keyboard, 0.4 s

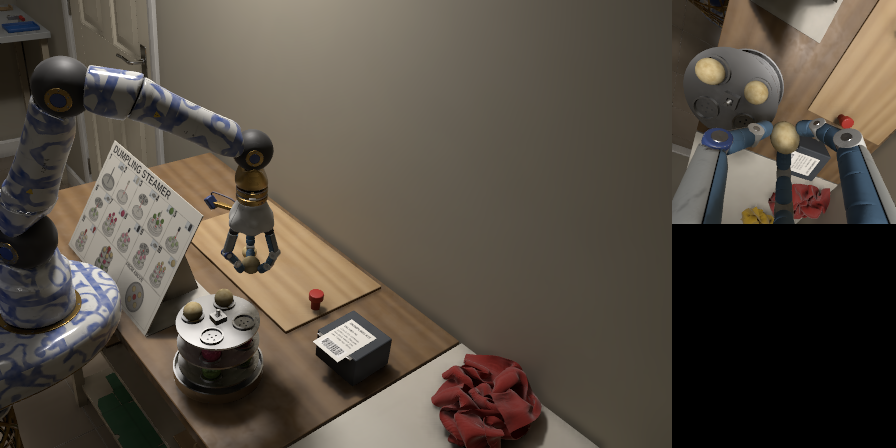R -101 772 1050, 1 100 0, 79 -1 61, 31, tips 0 -23 146, 20 12 146, -21 12 146. Base. Camera 1861, 5 53 84, 100 -9 0

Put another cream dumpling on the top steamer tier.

> a1 f13 s69 q3 x15
